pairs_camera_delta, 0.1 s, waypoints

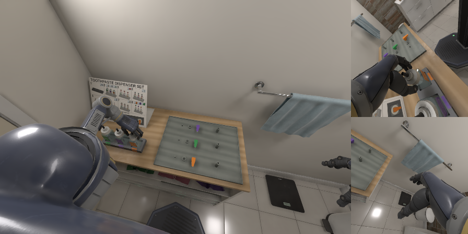R 490 199 402, 0 64 77, 36 -72 60, 96, tips 15 -12 123, 21 106 124, 4 106 125, -13 107 122, -28 104 102. L -243 107 752, 0 64 77, -97 -20 16, 52, tips 16 -13 124, 24 -80 125, 7 -80 125, -10 -43 57, -22 -41 51. Base. Head 26 50. Camera 771, 0 -64 -77

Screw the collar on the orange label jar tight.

R: position x=+0 y=+0 z=+0 rotation rx=-0.2 ry=+0.1 rz=+0.1 | L: position x=+0 y=+0 z=+0 rotation rx=-0.1 ry=-16.4 rz=-20.2 grip=+3 thumb thumb_x=-1 thumb_y=+1 thumb_z=+0 index index_x=+0 index_y=-2 index_z=+0 middle middle_x=+0 middle_y=-2 middle_z=+0 ring ring_x=+0 ring_y=+2 ring_z=+5 little little_x=+1 little_y=+1 little_z=+4 | base forward=+0 left=+0 turn_left=+0.0 | head pan=+0.2 tilt=+0.0
